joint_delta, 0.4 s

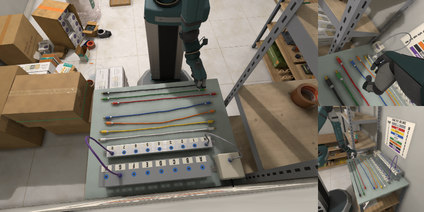R joints -20 33 145 -38 -3, 420 143 118, 5 -2 -100, 93 38 4, 11, tips 18 28 107, 18 66 108, 7 43 74. Torso joints 707. Base. Camera 884 -10 827, -44 -3 -90, -1 100 -3

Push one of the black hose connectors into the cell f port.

R391544498521702499t500500500m500500500 B500500500
